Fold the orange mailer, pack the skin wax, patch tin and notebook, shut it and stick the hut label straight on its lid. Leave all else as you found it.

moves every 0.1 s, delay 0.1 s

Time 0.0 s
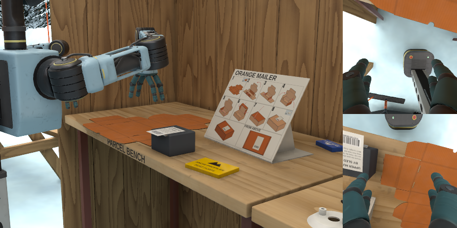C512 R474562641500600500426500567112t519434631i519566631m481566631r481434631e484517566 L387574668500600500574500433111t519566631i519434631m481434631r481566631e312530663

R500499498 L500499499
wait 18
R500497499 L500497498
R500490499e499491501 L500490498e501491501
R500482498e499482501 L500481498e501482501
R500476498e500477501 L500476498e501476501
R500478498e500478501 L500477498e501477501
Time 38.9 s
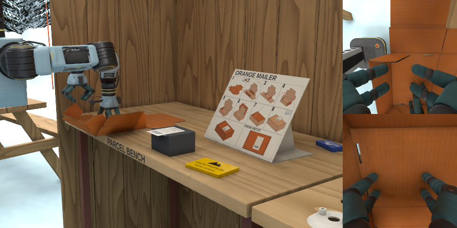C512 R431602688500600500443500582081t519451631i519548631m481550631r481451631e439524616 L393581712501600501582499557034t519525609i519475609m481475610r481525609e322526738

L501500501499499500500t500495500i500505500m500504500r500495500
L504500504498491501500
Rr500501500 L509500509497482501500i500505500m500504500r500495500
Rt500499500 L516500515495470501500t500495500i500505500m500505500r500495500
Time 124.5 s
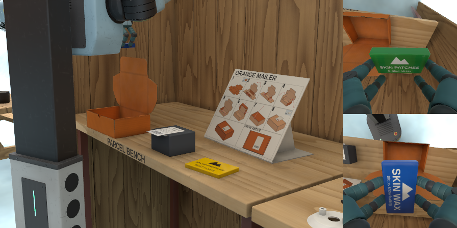C512 R446518684500600500435500576046t519469616i519532616m481531616r481469616e501461628 L394512713535589529436500577085t519550631i519449631m481462632r481538632e313484659

Lt500492501i500512501m500499500r500501500 B491545479
Lt500490501i500515501m500504500r500496500 B492538482
Li500517501m500506500r500494500 B494531485
B495524489
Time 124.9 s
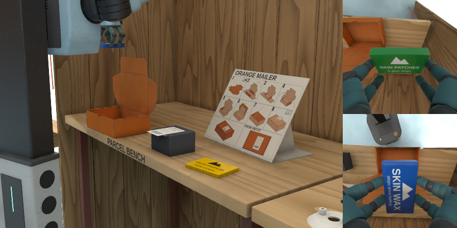C512 R434519689500600500439500580046t519469616i519532616m481531616r481469616e486461629 L384512720537589527441500581085t519550631i519449631m481461632r481539632e300484672

Lt500490500 B497516492
B498508496
hold
Lt500492501i500514501m500499500r500502500
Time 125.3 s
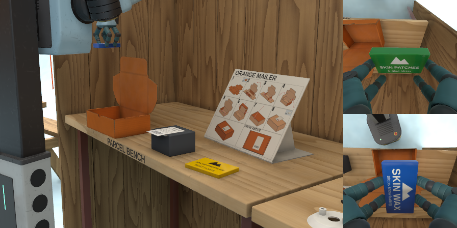C512 R431519690500600500441500581046t519469616i519532616m481531616r481469616e481461630 L382512723537589526442500582084t519550631i519449631m481465632r481536632e295484678

Lt500493501i500512501m500496500r500504500
Lt500494501i500510501m500494500r500506500
hold
Lt500492501i500513501m500499500r500501500
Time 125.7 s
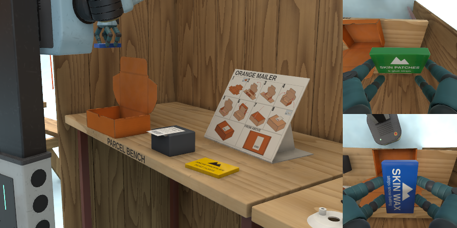C512 R432518690500600500441500581046t519469616i519532616m481531616r481469616e480461630 L382512722537589526442500582085t519551631i519449631m481461632r481539632e295484677

Lt500491501i500515501m500503500r500497500
Lt500490501i500516501m500505500r500495500
hold
hold
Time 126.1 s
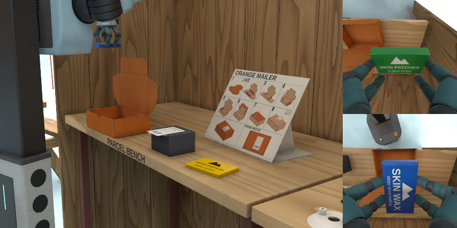C512 R431519690500600500441500581046t519469616i519532616m481531616r481469616e480461630 L382512723537589526442500582085t519550631i519449631m481463632r481537632e295484677

Lt500490500i500516500
hold
hold
R500502498 L500501498t500492501i500514501m500498500r500502500
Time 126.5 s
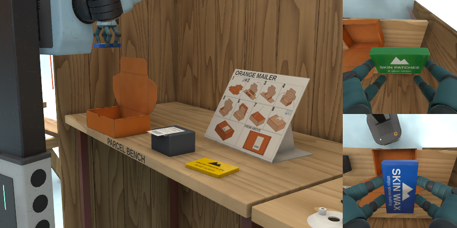C512 R431519690500600500441500581046t519469616i519532616m481531616r481469616e480461630 L382512723537589526442500582084t519550631i519449631m481464632r481536632e295484677

R501506498e499508501 L501506498t500494501i500511501m500495500r500505500e500507501
R501514498e499515501 L501514498t500495501i500509501m500493500r500507500e500515501
R501521498e499522501 L500521498e500522501
R500528498e499527501 L500528498t500493501i500511501m500499500r500501500e500525499
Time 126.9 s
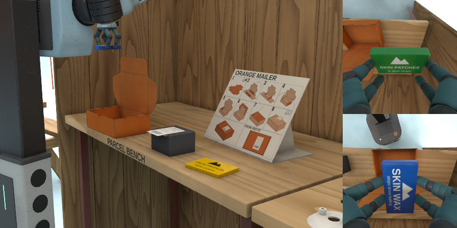C512 R432521690500600500441500581046t519469616i519532616m481531616r481469616e480463630 L382515722537589526442500582085t519551631i519449631m481460632r481541632e295486677

R500531498e499530501 L500531498t500491501i500514501m500504500r500496500e499527499
R500531498e499531501 L500531498t500490501i500515501m500506500r500494500e500528500
R500530498e499531501 L500530498i500516501e500529500
R500528498e499530501 L500528498e500529501
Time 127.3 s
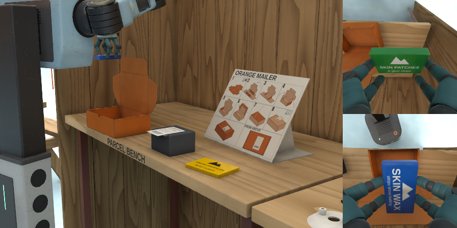C512 R431532690500600500441500581046t519469616i519532616m481531616r481469616e480472630 L382525722537589526442500582085t519550631i519449631m481462632r481538632e295495677

R500528498e499529501 L500528498e500529501
R500527498e499528501 L500527499e501528501
R500526498e499527501 L500525499e501527501
R500524498e499526501 L500524499e501525501
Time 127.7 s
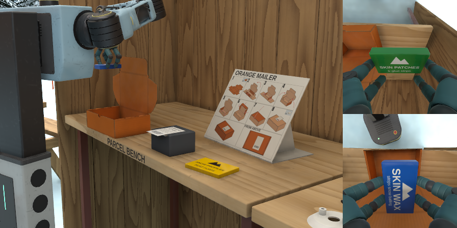C512 R431541690500600500441500581046t519469616i519532616m481531616r481469616e480482630 L382535723537589526442500582085t519550631i519449631m481464632r481536632e295504677

R500523498e499525501 L500523498e500524501
R501522498e499525500 L500522498e500524501
R501525498e499527500 L500525498e500526501
R501527498e499528501 L500527498e501528501
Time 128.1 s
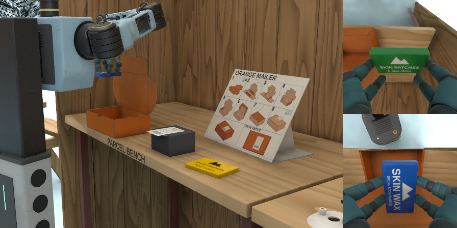C512 R431549690500600500441500581046t519469616i519532616m481531616r481469616e480490630 L382543723537589526442500582085t519550631i519449631m481464632r481536632e295512677

R500527499e499528501 L501527498e500527501
R500525499e499526501 L501524498e500525501
R500521499e498524501 L500521498e501524501
R500515498e498520500 L500515498e501522502
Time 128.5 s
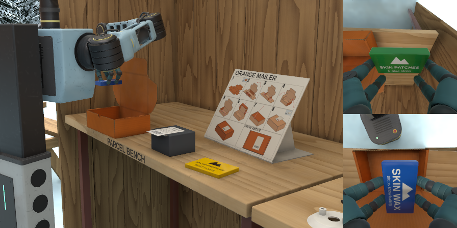C512 R431558690500600500441500581046t519469616i519532616m481531616r481469616e480499630 L382552722537589526442500582085t519550631i519449631m481464632r481536632e295521677

R500508498t500508497i500486495
R500503498
hold
hold
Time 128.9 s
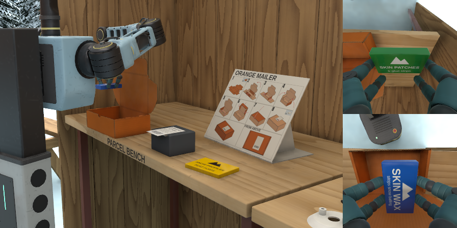C512 R431561690500600500441500581046t519469616i519532616m481531616r481469616e480504630 L382555722537589526442500582085t519550631i519449631m481464632r481536632e295527677

R502512501
R504524504 L500500499
R507538508
R508545509500499500500
R509550510
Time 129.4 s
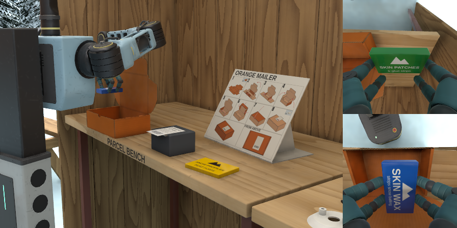C512 R432567691500600500441500581046t519469616i519532616m481531616r481469616e480507631 L382555722537589526442500582085t519550631i519449631m481464632r481536632e295527677

R508551510501499500500e496525506
R506551507e494524507
R504549504
R502547501
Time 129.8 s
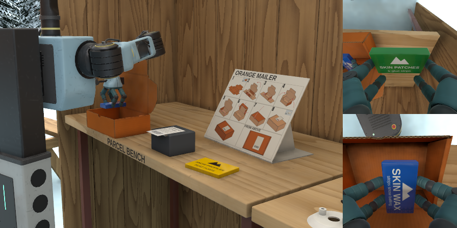C512 R435584695500600499440500580046t519469616i519532616m481531616r481469616e479516634 L382555723537589526442500582085t519550631i519449631m481464632r481536632e295527677

R501545500
R500540499
R500533498
R500521498
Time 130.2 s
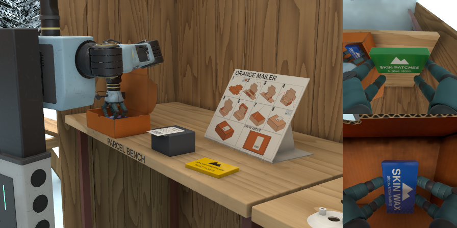C512 R435600696500600500440500580046t519469616i519532616m481531616r481469616e477524635 L382555723537589526442500582085t519550631i519449631m481464632r481536632e295527677

hold
hold
hold
hold
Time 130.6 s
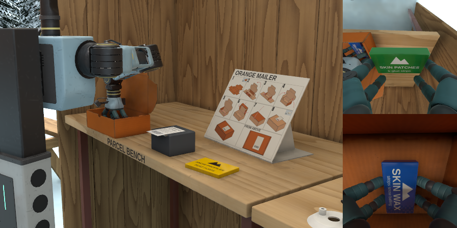C512 R435605696500600500440500580046t519469616i519532616m481531616r481469616e477527635 L382555723537589526442500582085t519550631i519449631m481464632r481536632e295527677

hold
R501500498
hold
R502500498
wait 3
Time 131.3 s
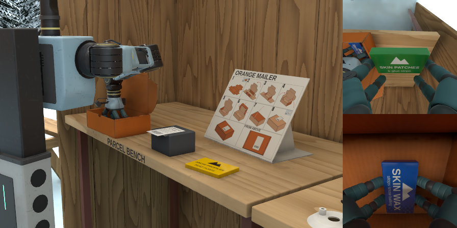C512 R436605695500600500440500580046t519469615i519532616m481531616r481469616e477527635 L382555723537589526442500582085t519550631i519449631m481464632r481536632e295527677

R500498499t500506498i500489496m500490497r500510497
R500495499t500502499i500496499m500497499r500503499
R500493499t500498501i500502501m500502501r500498501
R500491498t500495504i500505504m500505504r500495504
R500491498t500495507i500507508m500507508r500493508
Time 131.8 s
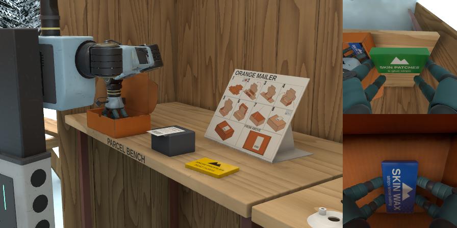C512 R436604696500600500440500580049t519468616i519533616m481533616r481468616e477526635 L382555723537589526442500582085t519550631i519449631m481464632r481536632e295527677

R500492498t500493508i500507508m500507508r500493508e499493501
R500494499i500504505m500504505
Rr500498502
R500498499
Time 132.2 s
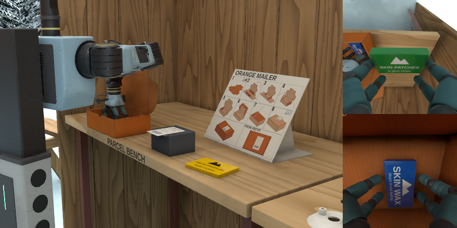C512 R436602695500600500440500580064t519460624i519540624m481540624r481460624e478524635 L382555723537589526442500582085t519550631i519449631m481464632r481536632e295527677

hold
hold
R500485498t500488506i500512506m500512506r500488506
R500468498t500478506i500519507m500520507r500481507
R500447498
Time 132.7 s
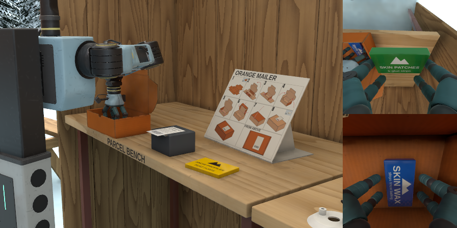C512 R436601696500600500440500580070t519456627i519543626m481543626r481457626e478524635 L382555723537589526442500582085t519550631i519449631m481464632r481536632e295527677

R503435495500501500500t500489501i500513502m500513502r500487502e507468494
R512437480500505500500m500507500r500493500e520466485
R523447462500511500500e536465471
R535463442499516500500e550471457
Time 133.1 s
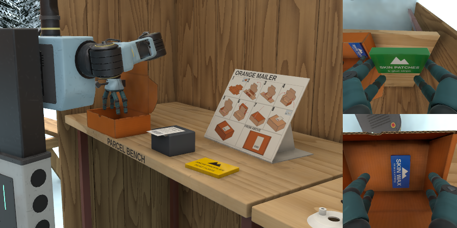C512 R437582694500600501441499581109t519437631i519562631m481562631r481438631e481514632 L382555723537589526442500582085t519550631i519449631m481464632r481536632e295527677

R543476429499520500500e556477445 L503499497500501500500
R547485422499523500500e555483436 L510501492500508500500
R549489420499524500500e551489428 L519503486500517500500
R550491420498524501500e545494421 L529505480500527500500
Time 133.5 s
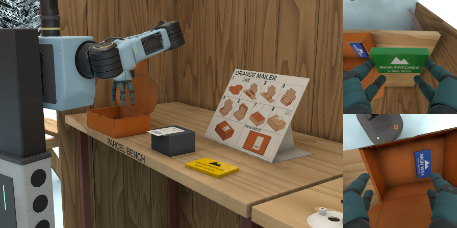C512 R449572674500600502459499591110t519436631i519563631m481564631r481437631e499505616 L383555722538589525444500583085t519550631i519449631m481464632r481536632e295527678

R552493422498524501500e538500415 L536507476501534500500
R556496425498523500500e531508409 L541507474501538500500
R560498428498523500500e521515405 L543508472500540500500
R564500431498523500500e511523401 L543508471500540500500
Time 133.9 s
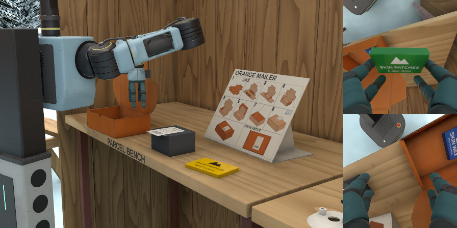C512 R466569650500600502484498599110t519436631i519563631m481564631r481437631e513505588 L394557715544589511475500597085t519550631i519449631m481464632r481536632e299524684

R566502433498524500500e499529404 L543508472500540500500
R567502434498524500500 L543508472500540499500
R566503434498524500500 L544508472500540500500
R564504433499523500500 L544508472500540499500
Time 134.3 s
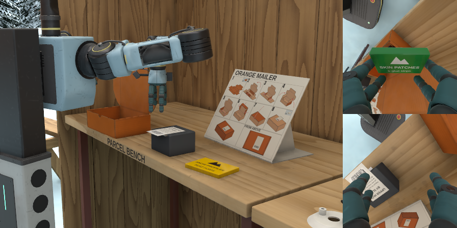C512 R488569628499600501510499599110t519436631i519563631m481564631r481437631e515513556 L408560706544589490521500598085t519550631i519449631m481464632r481536632e310519695

R562505431499523499500 L544508472500539499500
R557507426498523499500 L544510471500537499500
R551509421498524499500e450539446 L545513469500533499500e561496522
R542512417498524500500e445531452 L544518467500525499500e559497516
